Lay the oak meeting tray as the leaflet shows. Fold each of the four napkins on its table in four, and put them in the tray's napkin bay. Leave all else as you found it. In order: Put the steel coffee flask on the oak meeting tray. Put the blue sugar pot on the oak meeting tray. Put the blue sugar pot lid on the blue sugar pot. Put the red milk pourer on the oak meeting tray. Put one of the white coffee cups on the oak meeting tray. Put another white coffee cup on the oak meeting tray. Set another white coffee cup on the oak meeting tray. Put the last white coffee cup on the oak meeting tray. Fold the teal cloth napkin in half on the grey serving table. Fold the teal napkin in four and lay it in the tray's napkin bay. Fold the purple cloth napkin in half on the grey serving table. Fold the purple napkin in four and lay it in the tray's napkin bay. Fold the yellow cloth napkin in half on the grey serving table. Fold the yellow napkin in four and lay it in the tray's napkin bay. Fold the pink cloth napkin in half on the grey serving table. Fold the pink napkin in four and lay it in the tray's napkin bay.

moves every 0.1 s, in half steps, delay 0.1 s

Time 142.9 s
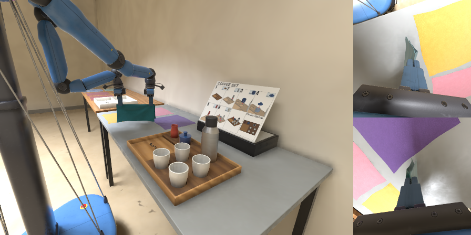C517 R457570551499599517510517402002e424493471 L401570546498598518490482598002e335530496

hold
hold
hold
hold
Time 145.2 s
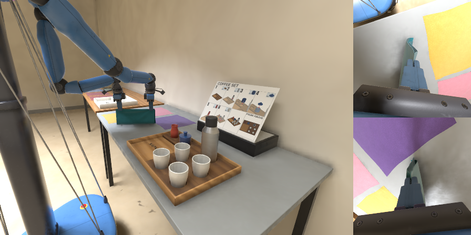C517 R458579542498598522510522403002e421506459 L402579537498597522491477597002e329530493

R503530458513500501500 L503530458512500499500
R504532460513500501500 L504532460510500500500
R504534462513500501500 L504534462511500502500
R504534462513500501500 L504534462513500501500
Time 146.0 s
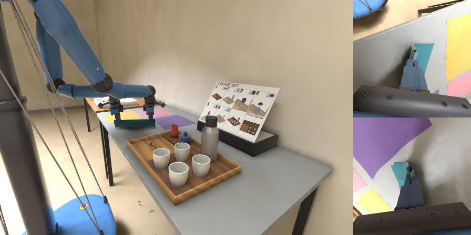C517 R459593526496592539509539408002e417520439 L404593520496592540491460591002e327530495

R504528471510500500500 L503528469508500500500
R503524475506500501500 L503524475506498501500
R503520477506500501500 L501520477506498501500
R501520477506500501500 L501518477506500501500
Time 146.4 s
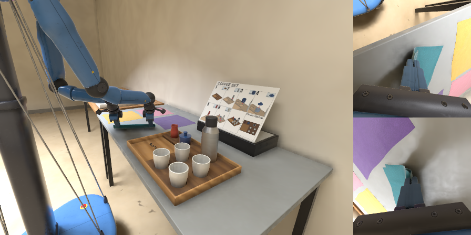C517 R460599519496589546509546412002e415523433 L405599513496588546491453588002e330530495

R502516479506500501500 L502516479
R503512483 L501512484502500502500
R500506492 L500508490
hold
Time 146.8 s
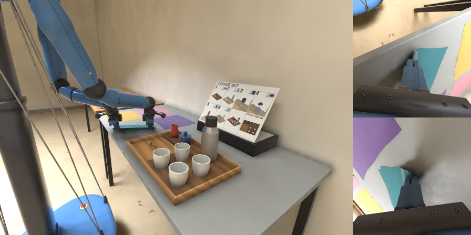C517 R460603514495587549509550414002e414524429 L405603509495587550491450586002e332530495

R500500500 L500500500500500500500
hold
R500500500500500500520 L498498500500500500520
hold
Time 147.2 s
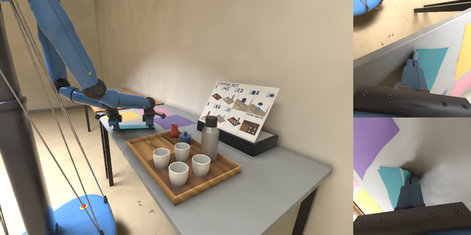C517 R460603514495587549509549414002e413524429 L405603508495587550491450586002e333530495

hold
L500500500
hold
hold
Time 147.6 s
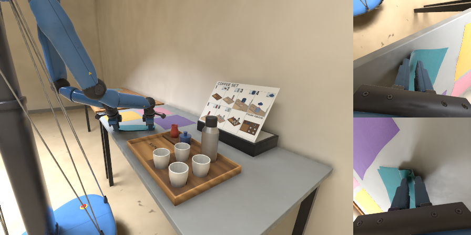C517 R460603514495587549509549414022e414524429 L405603508495587550491450586022e333530495

hold
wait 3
L502500498
hold
hold
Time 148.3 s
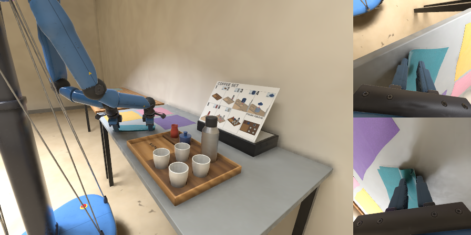C517 R460603514495587549509549414022e414524429 L405603508495587550491450586022e333530495

hold
R500492492 L501492494
R503486483 L501486484
R502480473 L503480475
R502476469500502500503 L504476471500502500503
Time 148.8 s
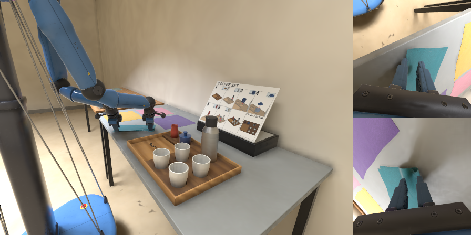C517 R461601512495587549509549414022e412526426 L405601506495587550491450586022e333530495

R502470469498506498500 L504470479496506501500
R500466471492512500507 L503466495492512500507
R494464483486518501500 L502464520487518499500
R490464492484524499505 L502464538484524499510
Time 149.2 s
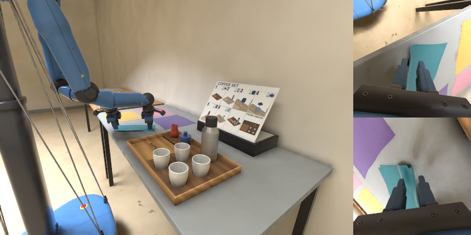C517 R461595505498588547505547412029e408527421 L406595502498588547496453588024e331530495

R489464496482528500500 L506464548482528502500
R489466496482530502503 L506464548484530501503
R489470496484530503500 L510468545486530501500
R487474495484530503500 L511474543486530503500
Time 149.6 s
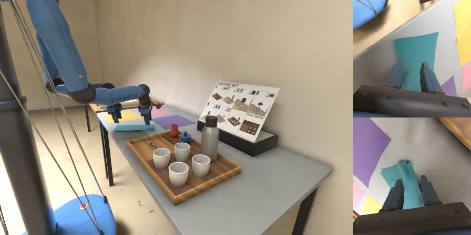C517 R459587504506594535486535407037e405528421 L407587512506594535514465593037e324530495

R484478493486530503500 L515480540489530504500
R482484494489530504503 L514484538489532504503
R480490494491532506500 L516488537491532504500
R480492494491532504500 L518492535493532506500
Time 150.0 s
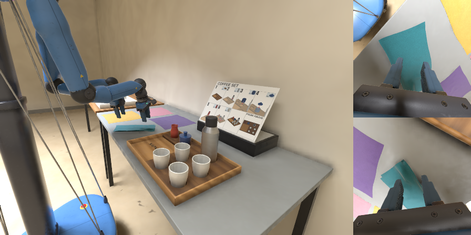C517 R455583502510597523463525410040e404528423 L410583521510597523537475590040e326530493

R478496494493532504500 L519496531493534506500
R478498494493532506500 L518498529495534505500
R476500495493532506500 L520500528495532505500
R477500499495534505500 L522500526495532505500
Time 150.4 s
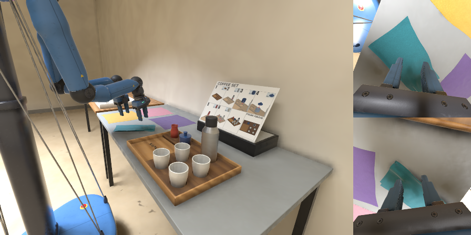C517 R450581501511598514439517423040e403528424 L415581529511598514562482577040e334530495

R476502501495534505500 L522500524495532505500
R476500501495532505500 L521498522495534505500
R474500503495532505500 L523498520495534505500
R475500505495532507500 L522500518497532505500
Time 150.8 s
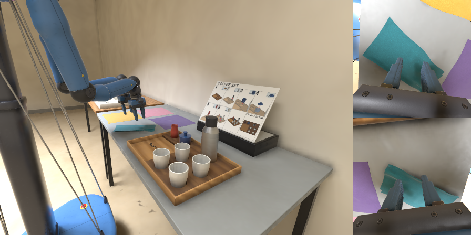C517 R445582501510599508423513438040e403527426 L419582534510599508578488562040e340530498

R475498507495532507500 L522500518497532507500
R475498509497534507500 L522498516497532507500
R476500511497534507500 L521498514497532507500
R476500511497532507500 L521500512497532507500
